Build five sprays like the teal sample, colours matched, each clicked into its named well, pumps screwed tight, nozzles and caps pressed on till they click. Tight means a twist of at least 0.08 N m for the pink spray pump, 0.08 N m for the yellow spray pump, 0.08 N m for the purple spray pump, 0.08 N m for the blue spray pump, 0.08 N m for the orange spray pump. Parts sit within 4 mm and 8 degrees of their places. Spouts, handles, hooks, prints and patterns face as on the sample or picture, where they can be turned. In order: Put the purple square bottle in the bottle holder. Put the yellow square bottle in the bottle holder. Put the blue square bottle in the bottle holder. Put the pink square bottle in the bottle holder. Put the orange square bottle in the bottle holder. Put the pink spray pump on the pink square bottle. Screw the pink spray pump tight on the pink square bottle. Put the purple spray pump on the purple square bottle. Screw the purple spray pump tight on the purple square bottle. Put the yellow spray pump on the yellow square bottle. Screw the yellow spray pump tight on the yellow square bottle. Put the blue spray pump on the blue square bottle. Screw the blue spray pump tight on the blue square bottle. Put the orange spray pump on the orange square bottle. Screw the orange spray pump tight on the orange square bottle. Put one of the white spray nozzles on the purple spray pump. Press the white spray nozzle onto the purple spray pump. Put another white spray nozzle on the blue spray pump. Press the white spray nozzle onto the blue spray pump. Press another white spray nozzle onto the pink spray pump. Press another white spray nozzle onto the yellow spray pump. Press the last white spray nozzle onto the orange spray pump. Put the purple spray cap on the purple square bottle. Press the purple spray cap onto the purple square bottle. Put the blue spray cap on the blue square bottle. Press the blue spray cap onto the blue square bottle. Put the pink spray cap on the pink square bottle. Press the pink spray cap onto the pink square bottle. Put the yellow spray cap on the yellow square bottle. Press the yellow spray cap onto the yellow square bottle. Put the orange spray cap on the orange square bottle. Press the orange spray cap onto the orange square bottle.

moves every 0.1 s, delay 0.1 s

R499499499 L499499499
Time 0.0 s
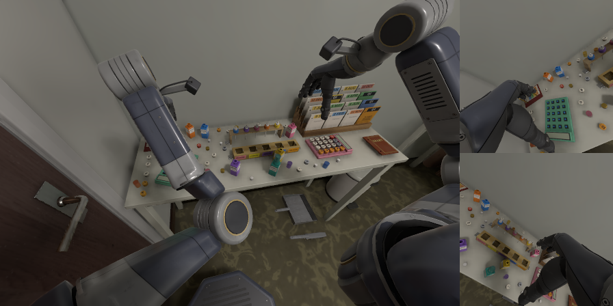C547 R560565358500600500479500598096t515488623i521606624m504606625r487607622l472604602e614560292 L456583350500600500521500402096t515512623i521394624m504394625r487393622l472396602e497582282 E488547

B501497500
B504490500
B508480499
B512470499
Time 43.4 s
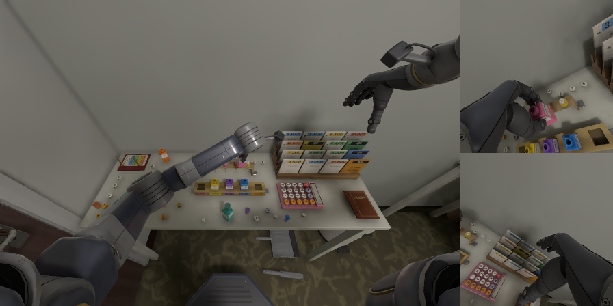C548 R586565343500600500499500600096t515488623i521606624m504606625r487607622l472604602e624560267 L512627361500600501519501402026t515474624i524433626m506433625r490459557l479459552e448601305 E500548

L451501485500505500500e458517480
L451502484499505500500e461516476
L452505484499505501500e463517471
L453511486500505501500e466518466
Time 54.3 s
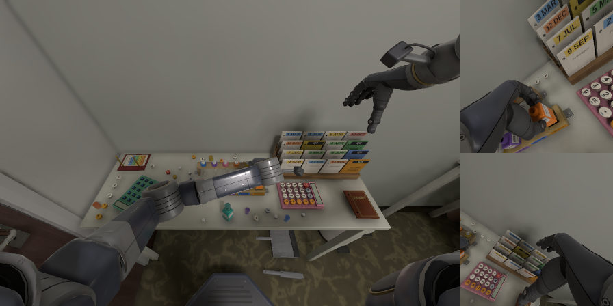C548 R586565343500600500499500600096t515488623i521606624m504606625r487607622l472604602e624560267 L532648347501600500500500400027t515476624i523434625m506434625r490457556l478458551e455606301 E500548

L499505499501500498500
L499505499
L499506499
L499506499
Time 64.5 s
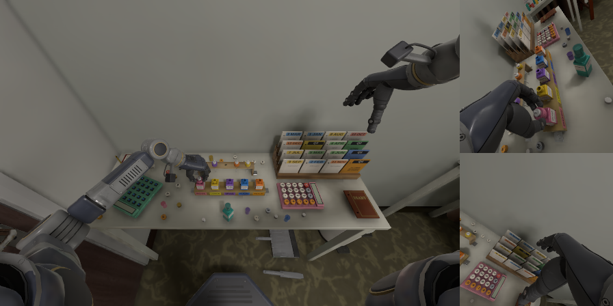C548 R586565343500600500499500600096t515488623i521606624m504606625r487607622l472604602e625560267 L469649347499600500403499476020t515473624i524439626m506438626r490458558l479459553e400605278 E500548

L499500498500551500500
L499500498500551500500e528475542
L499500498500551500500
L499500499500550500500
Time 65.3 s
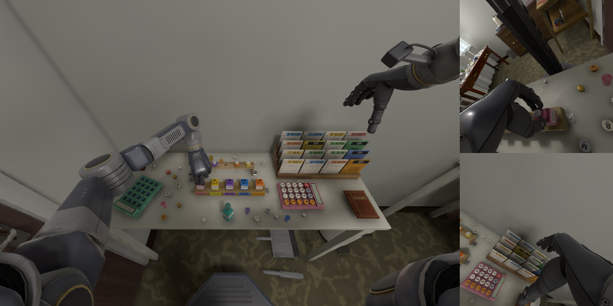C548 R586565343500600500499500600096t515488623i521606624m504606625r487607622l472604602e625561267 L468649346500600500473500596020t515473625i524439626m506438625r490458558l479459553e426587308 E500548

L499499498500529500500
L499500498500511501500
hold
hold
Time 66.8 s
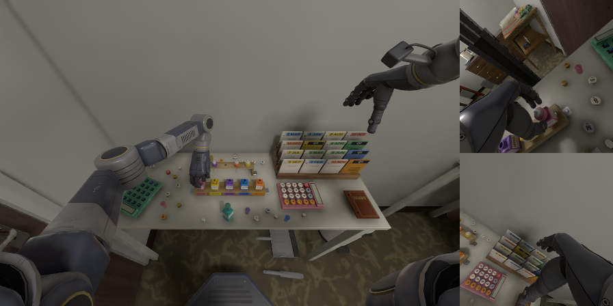C548 R586565343500600500499500600096t515488623i521606624m504606625r487607622l472604602e624561267 L468649346499600500509500600033t515478625i524430626m506430625r490458561l479461556e434584311 E500548

L499500499500478499500r500500502e490503497
L499500500500459500500r500500502l500500502
L499499500500450500500r500500502
L499499499500449500500e462517479
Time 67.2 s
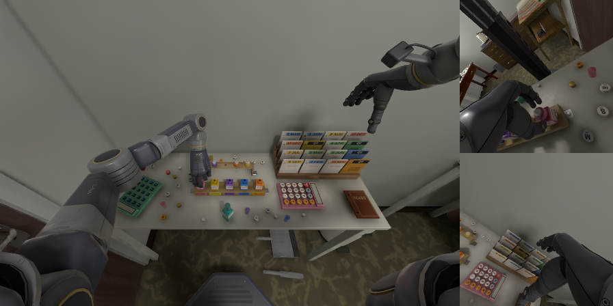C548 R586565343500600500499500600096t515488623i521606624m504606625r487607622l472604602e624561267 L468649346500600500486500599033t515477625i524429626m506429625r490458563l479461559e428586309 E500548

L499499499500449500500r500501501
L499499499500449500500l501500500e461521467
L499499499501449500500r500501501
L500500498500449500500e469522460
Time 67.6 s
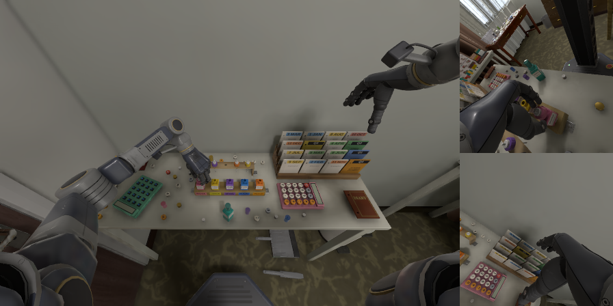C548 R586565343500600500499500600096t515488623i521606624m504606625r487607622l472604602e625560267 L468649347500600500421500561033t515477625i524429626m506429625r490459565l478461560e412594298 E500548

L500500498500448499500
L499499499500449500500
L500499499500450500500
L501499499500451500500e494515471
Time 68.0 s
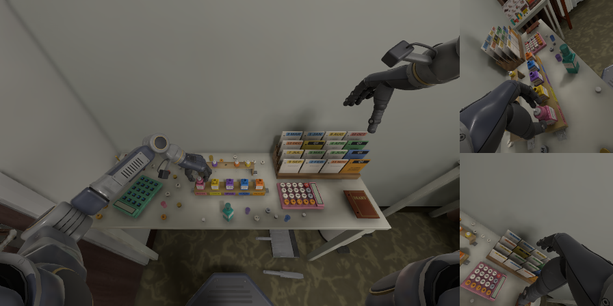C548 R586565343500600500499500600096t515488623i521606624m504606625r487607622l472604602e625560267 L468649347499600500402499478033t515477625i524429626m506429625r490460566l479461560e401604280 E500548

L501499499500452500500
L500499499500453500500
L500500499501452500500
L499500499500450500500
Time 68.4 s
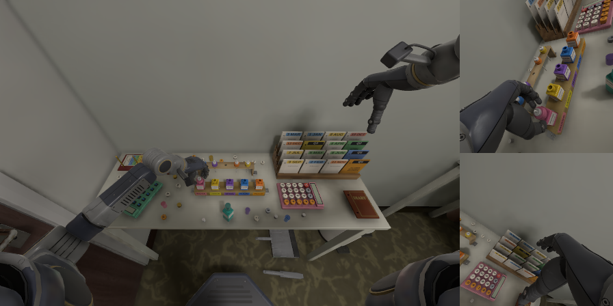C548 R586565343500600500499500600096t515488623i521606624m504606625r487607622l472604602e625561267 L469649347500600499442499419033t515477625i524429626m506429625r490460566l479461560e401612269 E500548

L499500500500448500500
L499500500500448501500e536514517
L499501499499448501500
L499501499499448501500e536500532
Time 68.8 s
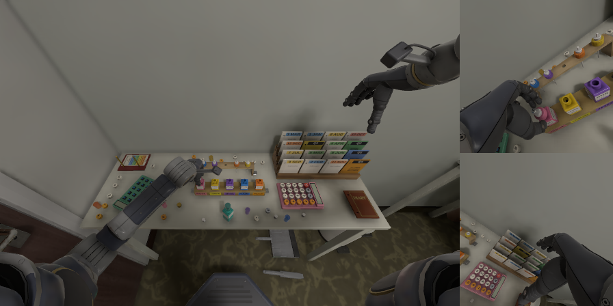C548 R586565344500600500499500600096t515488623i521606624m504606625r487607622l472604602e624561267 L469648347501600500514500401033t515477625i524429626m506429625r490460566l479461560e415621270 E500548

L499501498499448501500
L499500498499449501500
L500500498499464501500
L500499498500484501500
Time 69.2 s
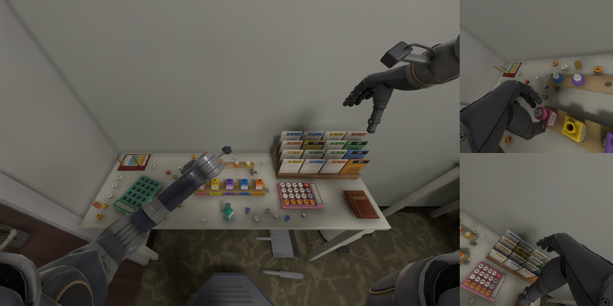C548 R586565343500600500499500600096t515488623i521606624m504606625r487607622l472604602e624561267 L468649347501600500580499440033t515477625i524429626m506429625r490460566l479461560e431621283 E500548

hold
hold
hold
hold
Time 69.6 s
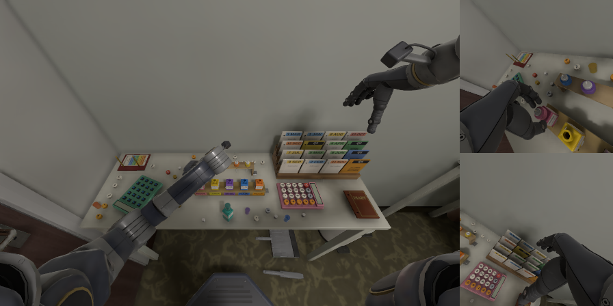C548 R586565343500600500499500600096t515488623i521606624m504606625r487607622l472604602e624561267 L468649347500600500588500452033t515477625i524429626m506429625r490460566l479461560e435620285 E500548

hold
L500501499
L499501499
hold
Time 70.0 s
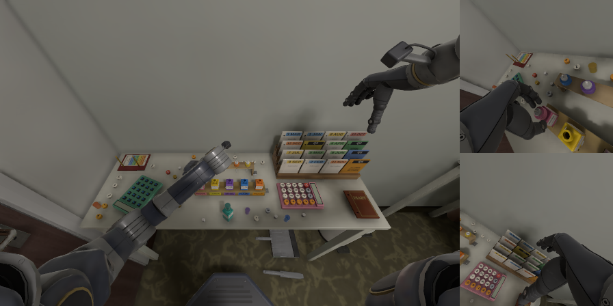C548 R586565343500600500499500600096t515488623i521606624m504606625r487607622l472604602e624561267 L468649347500600500588500452033t515477625i524429626m506429625r490460566l479461560e434620285 E500548

hold
hold
Lt500494500i500506500m500505500
hold
Lt500494500i500506500m500505500
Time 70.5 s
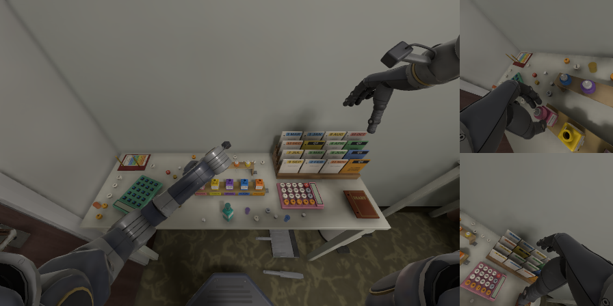C548 R586565343500600500499500600096t515488623i521606624m504606625r487607622l472604602e624561267 L468649347500600500588500452028t515475625i524432626m506432626r490460566l479461560e434620285 E500548

Lt500494500i500507500m500505500
Lt500500499i500506500m500505500
Li500502499m500503499
Lt500493498i499503498r500500499l500500499
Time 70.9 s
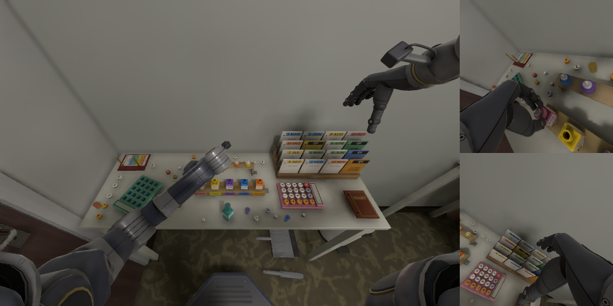C548 R586565343500600500499500600096t515488623i521606624m504606625r487607622l472604602e624561267 L468649347500600500588500452021t515472625i524437626m506436626r490460566l479461560e434620285 E500548

Lt501492499m500501499r500500497l500500498
L500499499500507500500l500500497e493498500
L499499499500526500500r500500497
L499500499500544500500t500494499m500502499r500499498l500499498
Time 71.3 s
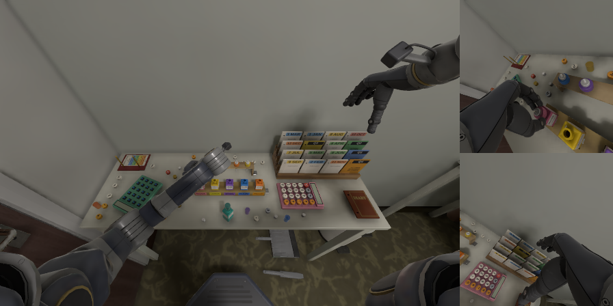C548 R586565343500600500499500600096t515488623i521606624m504606625r487607622l472604602e624561267 L468649347500600500585500448020t515471625i524436625m506436625r490460564l479461558e433620285 E500548

L498500499500551500500r500499498l500499498e463506470
L499500499500552500500
L499500499500552499500e464496473
L499500499500552499500
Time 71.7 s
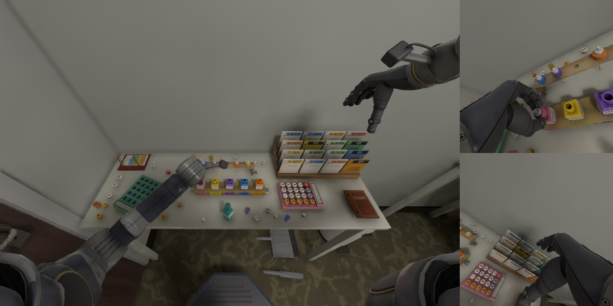C548 R586565343500600500499500600096t515488623i521606624m504606625r487607622l472604602e624560267 L469649347500600500520500402020t515471625i524437625m506436625r490459561l478460555e419622273 E500548

L499500499500552500500
L499500499500552500500
L499500499500550499500
L499500500499548499500
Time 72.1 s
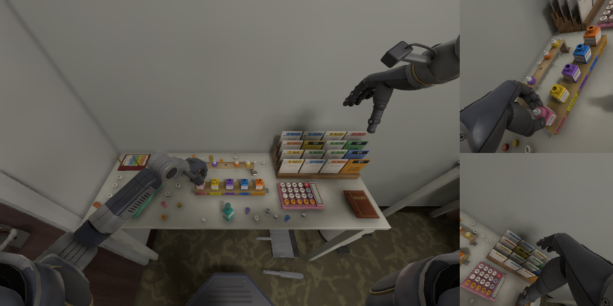C548 R586565344500600500499500600096t515488623i521606624m504606625r487607622l472604602e625561267 L469649347499600500445499416020t515471625i524437625m506436625r490459561l478460555e404615268 E500548

L499500500499548499500
L499499500500550499500
L500499500500551499500
L500499500500552499500e518479541
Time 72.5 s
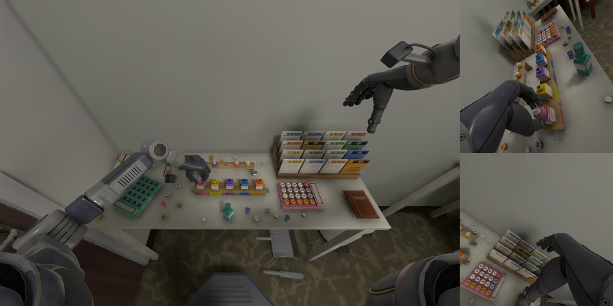C548 R586565343500600500499500600096t515488623i521606624m504606625r487607622l472604602e625561267 L468649347499600500403499475020t516471625i524436625m506436625r490459561l478460555e399604278 E500548

L500499499500553500500
L500499499500553500500
L500499499499552500500e537475541
L500499499500552500500
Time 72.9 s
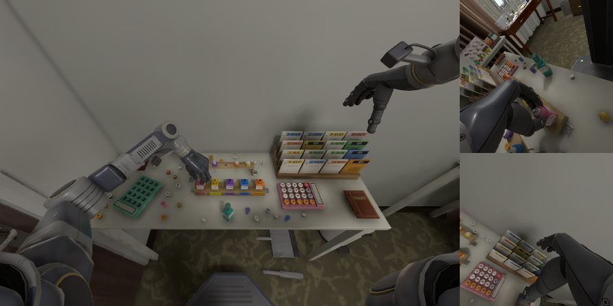C548 R586565343500600500499500600096t515488623i521606624m504606625r487607622l472604602e625561267 L468650347500600500414500552020t516471625i524436625m506436625r490459561l478460555e409595295 E500548

L500499499500552500500
L500499499500550500500
L500499499500533500500e529486515
hold
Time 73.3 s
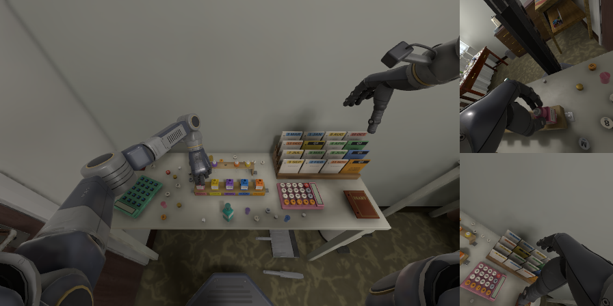C548 R586565343500600500499500600096t515488623i521606624m504606625r487607622l472604602e624561267 L468649347500600500472500596020t516471625i524436625m506436625r490459561l478460555e427587308 E500548

Lt498495498
hold
hold
hold
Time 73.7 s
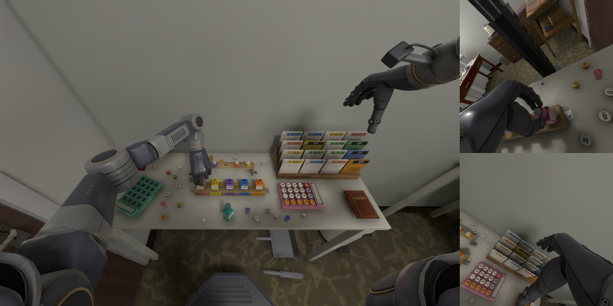C548 R586565343500600500499500600096t515488623i521606624m504606625r487607622l472604602e625561267 L468649347500600500476500597020t515471624i524436625m506436625r490459561l478460555e429585310 E500548

L500499498
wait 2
Lt499495499i500502500
Lt500498500i500501500m500501500
Lt500501500i500499500m500499500
Lt500502500i500498500m500498500
Lt500503500i500496500m500496500
Lt500504500i500495500m500495500
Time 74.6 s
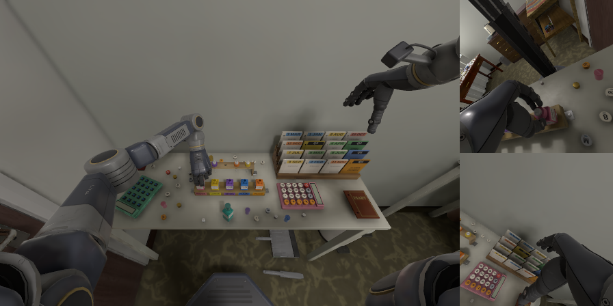C548 R586565343500600500499500600096t515488623i521606624m504606625r487607622l472604602e624561267 L468649347500600500476500597024t515473625i524435626m506435625r490459561l478460555e429585310 E500548

hold
L499499499i500497500r500500502l500500502
Lm500499500l500501502
Lm500499500l501501503
L499500498500498500500i499500500r500500502
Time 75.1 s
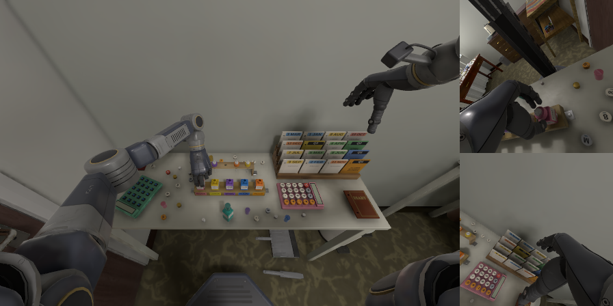C548 R586565343500600500499500600096t515488623i521606624m504606625r487607622l472604602e624561267 L469649347500600500476500597032t515477625i524430626m506430625r490459562l478460557e429585310 E500548

L499500498500481500500l500500502
L499500499501460500500r499500502
L499499499501450499500l500500501e459518475
L498499499500448499500r500501501
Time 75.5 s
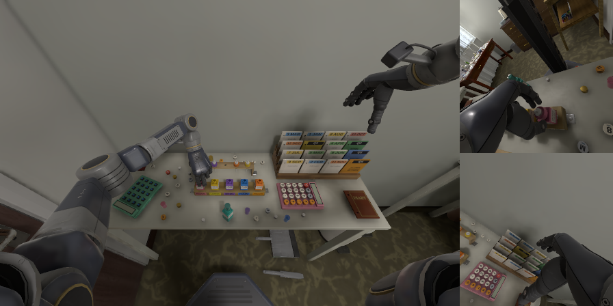C548 R586565343500600500499500600096t515488623i521606624m504606625r487607622l472604602e624561267 L468649347499600500448499585032t515477625i523430626m506430625r490459564l479461559e422588306 E500548

L499499498500447499500r500501501
L500499498500447500500e466522460
L500499499500448500500
L500500499500448500500e478518461
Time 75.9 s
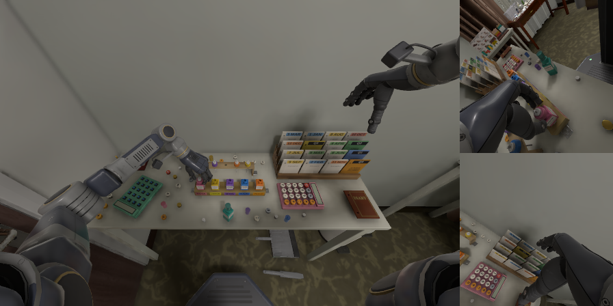C548 R586565343500600500499500600096t515488623i521606624m504606625r487607622l472604602e625561267 L469649347499600500403499522032t515477625i523430626m506430625r490460566l479461560e405598290 E500548

L500500499500449499500
L500499499500452499500
L500499498500453500500
L501500498500453500500
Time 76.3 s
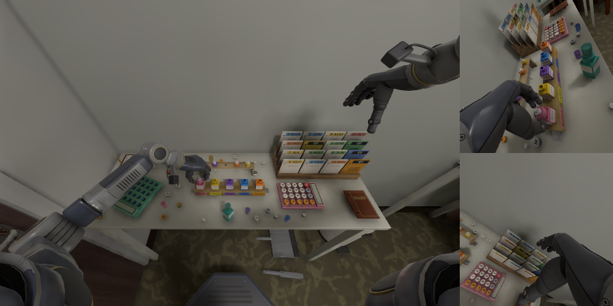C548 R586565343500600500499500600096t515488623i521606624m504606625r487607622l472604602e625561267 L468650347500600500410500456032t515477625i523430626m506430625r490460566l479461560e398605275 E500548

L501500500500451500500
L500499500500449500500
L499499500500448501500e534524504
L498500500500447501500
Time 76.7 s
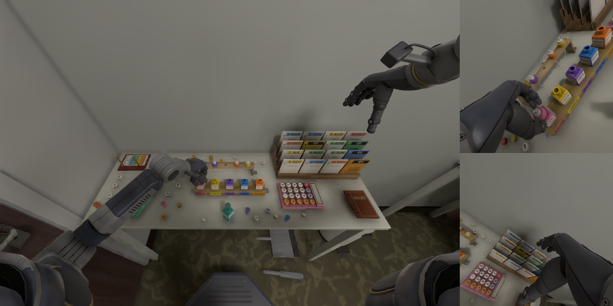C548 R586565343500600500499500600096t515488623i521606624m504606625r487607622l472604602e625561267 L469649347501600499471500404032t515477625i523430626m506430625r490460566l479461560e405616269 E500548

L499501499500447501500e538510523
L499501499500447501500
L499501499499447501500e539497534
L499501498499447501500
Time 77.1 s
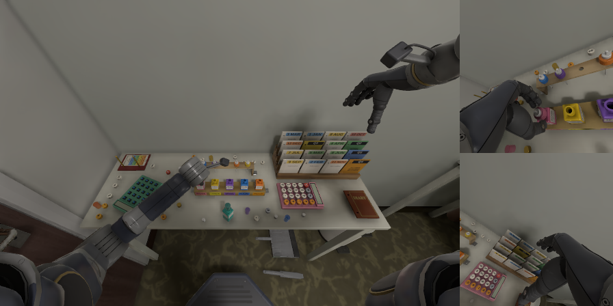C548 R586565344500600500499500600096t515488623i521606624m504606625r487607622l472604602e624561267 L469649347501600501548500412032t515477625i523430626m506430625r490460566l479461560e421621276 E500548

L499499498499459501500
L500499498499481501500
L499500498500495501500
hold
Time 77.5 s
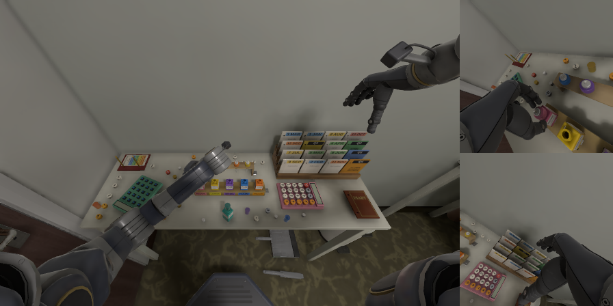C548 R586565343500600500499500600096t515488623i521606624m504606625r487607622l472604602e624560267 L468649347500600500587500451032t515477625i523430626m506430625r490460566l479461560e434619286 E500548

hold
Lt500494500i500505500m500505500
hold
Li500506500m500505500
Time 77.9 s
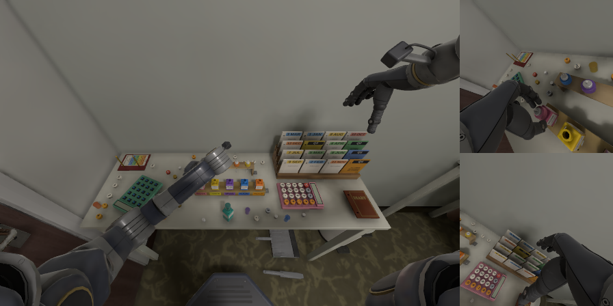C548 R586565343500600500499500600096t515488623i521606624m504606625r487607622l472604602e624561267 L469649347500600500588500452032t515477625i523430626m506430625r490460566l479461560e434619286 E500548

L499499499t500495500i500506500m500505500
Lt500495500i500501500m500505500
Lt500498499i500502499m500501499
Lt500496499i500503499m500501499r500500498l500500498
Lt500496498r500500497
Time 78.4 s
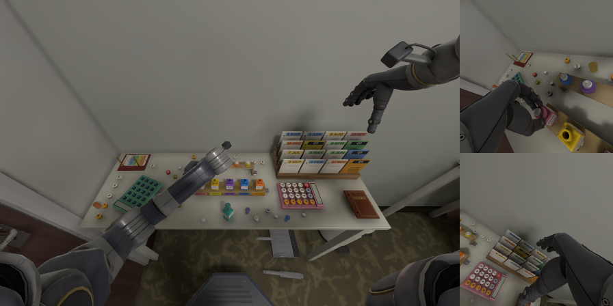C548 R586565343500600500499500600096t515488623i521606624m504606625r487607622l472604602e624561267 L468649347500600500588500452021t515471625i524435626m506435626r490460566l479461560e434619286 E500548

L499500499500512500500l501500497
L499500500500534499500r500500497e473504484
L499500499500548499500
L499499499500553500500r500499498l500499498e461503470
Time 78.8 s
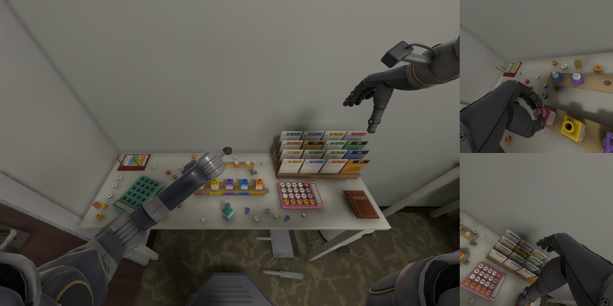C548 R586565343499600500499500600096t515488623i521606624m504606625r487607622l472604602e624560267 L468649347500600500567500426021t515471624i524436626m506435625r490460562l479461557e428620283 E500548

L499499499500553500500
L499500499500553500500e462491475
L500500499500553500500
L500500499500554499500
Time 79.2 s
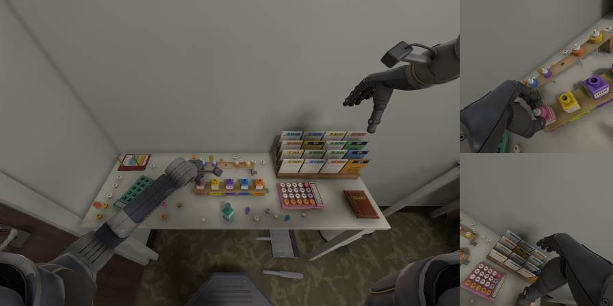C548 R586565343500600500499500600096t515488623i521606624m504606625r487607622l472604602e625561267 L469650347499600499503500400021t515471624i524436626m506435625r490459561l479460555e412620270 E500548

L499500499500552499500
L498499500500549499500
L498499500499547499500
L499499500500547500500
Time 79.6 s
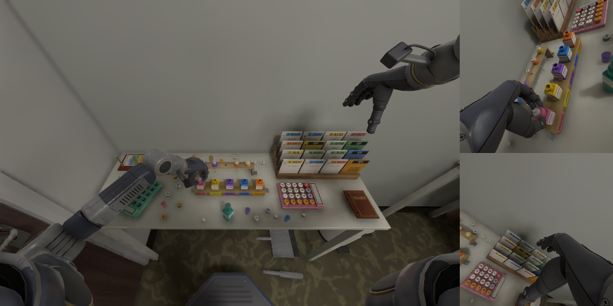C548 R586565344500600500499500600096t515488623i521606624m504606625r487607622l472604602e625561267 L469650347499600500426499433020t516471624i524437626m506435625r490459561l479460555e399609271 E500548

L499499501500548499500
L500499501499551499500
L500499500500553499500
L501499500500554500500e529478545
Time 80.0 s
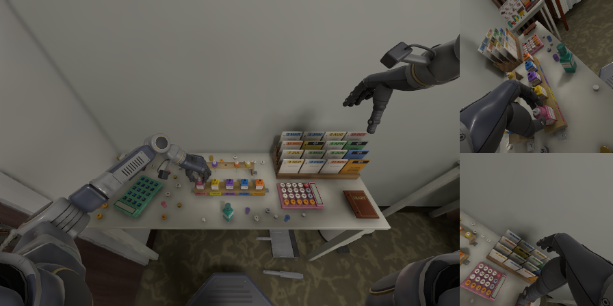C548 R586565343500600500499500600096t515488623i521606624m504606625r487607622l472604602e625561267 L468650347499600500400499501020t516471624i524437626m506435625r490459561l479460555e400600284 E500548

L501499500499554500500
L501498499499554500500
L501498499499554500500e547476537
L501498499500554501500
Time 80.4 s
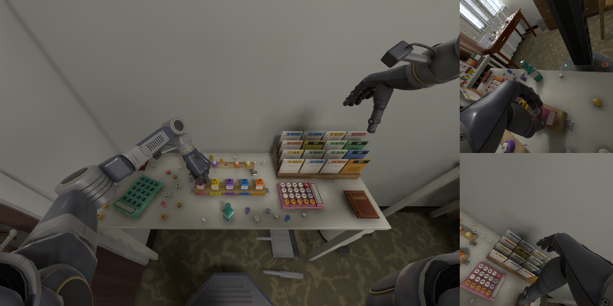C548 R586565343500600500499500600096t515488623i521606624m504606625r487607622l472604602e625560267 L468650347500600501425500566020t516471624i524437626m506435625r490459561l479460555e414591301 E500548

L502498499500550501500
L502498498499531500500
L501497498499512500500
Lt498497499i499502499
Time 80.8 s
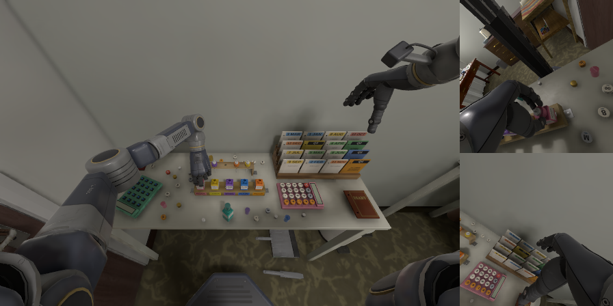C548 R586565343500600500499500600096t515488623i521606624m504606625r487607622l472604602e624560267 L468650347501600500481500598020t516471624i524436626m506435625r490459561l479460555e429585310 E500548

hold
hold
Lt500499500i500501500
Lt501500500i501499500m500499500
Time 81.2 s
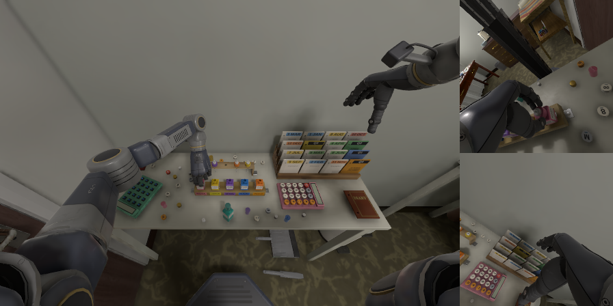C548 R586565343500600500499500600096t515488623i521606624m504606625r487607622l472604602e625560267 L469650347500600500484500599021t516472624i524436625m506436625r490459561l479460555e430584310 E500548

Lt500502500i501498500m500497500
Lt500503500i500496500m500496500
Lt500504500i500495500m500495500
Lt500503500
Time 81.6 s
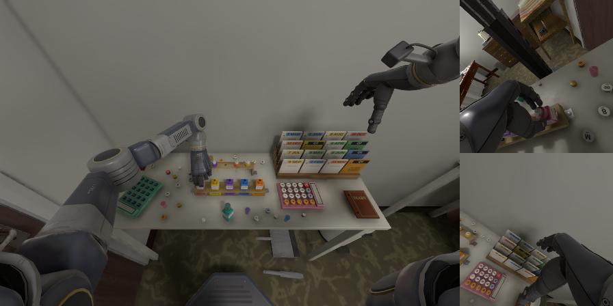C548 R586565343500600500499500600096t515488623i521606624m504606625r487607622l472604602e624560267 L469650347500600500484500599025t516474624i525434625m506433625r490459561l479460555e430584310 E500548

Lt499501500i500497500r500500502l500500502
L499500499500496500500l500501503
L499500499500478500500t499500500i499499500r500499503l500501504e486503495
L499500498500459500500r500500502
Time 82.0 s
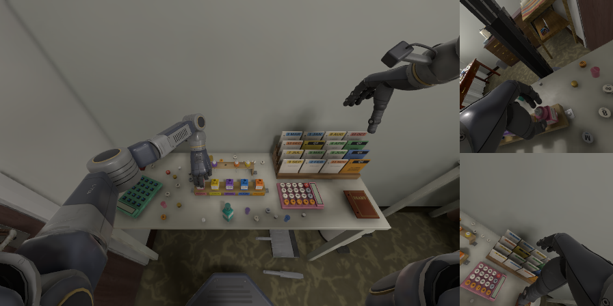C548 R586565343500600500499500600096t515488623i521606624m504606625r487607622l472604602e624560267 L469650347500600500477500597032t516476624i524430626m506430625r490459563l478460557e430584310 E500548

L498500498500450500500r500500502
L498500498500448500500e458519471
L498499499500448500500r500500502
L499499499500448500500r500501501
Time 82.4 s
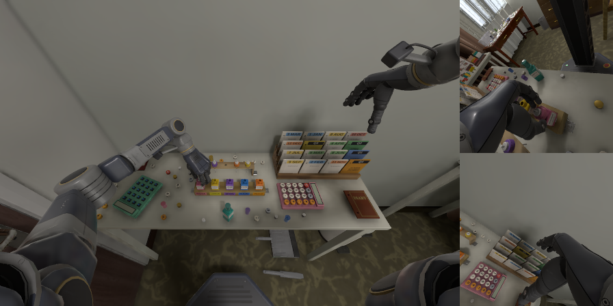C548 R586565343500600500499500600096t515488623i521606624m504606625r487607622l472604602e625560267 L469650347499600500423500564032t516476624i523429626m506430625r490459565l478461559e414591301 E500548

L500499499501448500500r500501501e469520460
L500499499501449499500
L500499499500451499500e481514465
L500500498500452499500
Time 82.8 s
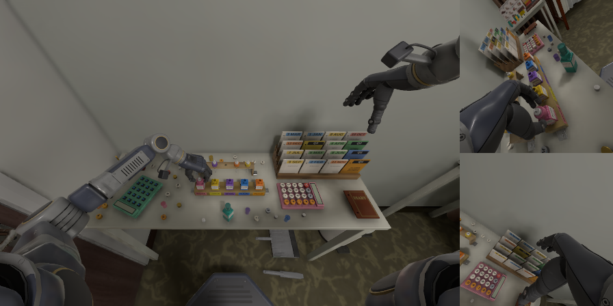C548 R586565343500600500499500600096t515488623i521606624m504606625r487607622l472604602e625561267 L468650347499600500402499481032t516476624i523429626m506430625r490460566l478461559e400600283 E500548

L500500498500454500500
L501499499500455500500
L501499499500454500500
L500500499500452500500
